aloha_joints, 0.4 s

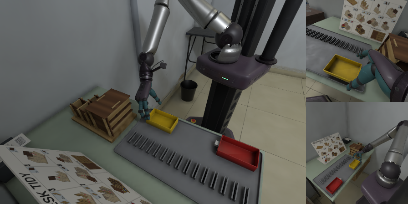R joints 66 57 47 112 18 20 -66, 472 -53 69, -15 39 -91, 94 35 0, 96, tips 16 -11 123, 24 104 124, 6 105 125, -10 40 66, -21 39 60. Torso joints 682. Base. Camera 767 361 558, -44 -61 -66, -79 61 -5
[1.157, 0.989, 0.813, 1.951, 0.319, 0.344, -1.155, 1.00, 0.016, -0.011, 0.123, 0.024, 0.104, 0.124, 0.006, 0.105, 0.125, -0.010, 0.040, 0.066, -0.021, 0.039, 0.060, 0.682, 0.000, 0.000, 0.000]

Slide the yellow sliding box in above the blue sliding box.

[1.142, 1.078, 0.790, 1.935, 0.299, 0.286, -1.187, 1.00, 0.016, -0.012, 0.124, 0.024, 0.105, 0.125, 0.006, 0.105, 0.125, -0.010, 0.040, 0.066, -0.021, 0.039, 0.059, 0.682, 0.000, 0.000, 0.000]
